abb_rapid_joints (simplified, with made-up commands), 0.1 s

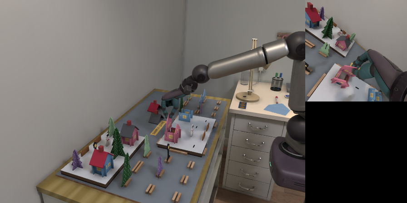R joints -29 16 -20 96 -2 28 12, 598 115 147, 7 0 -100, 100 3 7, 0, tips 15 39 124, 23 53 126, 7 52 125, -11 42 56, -22 42 51. Torso joints 542. Base. Camera 282 1044 631, 36 -85 -39, -92 -39 0
MoveAbsJ [-29.3,16.4,-19.9,95.7,-2.3,28.3,11.9], v10, fine, tool0;
g_MoveTo 0.0;
Set_thumb [15.1,38.8,124.3];
Set_index [23.1,52.9,125.6];
Set_middle [6.7,52.3,125.2];
Set_ring [-10.6,42.4,55.8];
Set_little [-22.0,41.7,51.0];
Set_torso [541.5];
Set_base [0.0,0.0,0.0];

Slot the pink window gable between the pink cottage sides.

MoveAbsJ [-29.2,17.6,-19.7,97.1,-2.1,25.9,12.1], v80, fine, tool0;
Set_thumb [16.2,55.6,118.2];
Set_index [21.3,44.3,122.2];
Set_middle [5.2,43.6,121.4];
Set_ring [-10.8,42.7,55.5];
Set_little [-21.4,41.3,51.3];
